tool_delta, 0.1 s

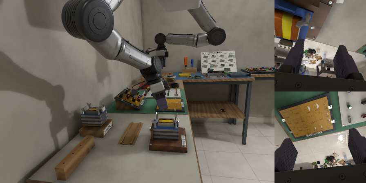R 153 125 1125, 0 100 0, 30 0 95, 94. L 93 241 691, 25 97 0, 4 0 100, 56. Base. Camera 379, -2 25 97, 100 7 0

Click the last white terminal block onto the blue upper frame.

R500500500 L513510499509507540500 B500500500
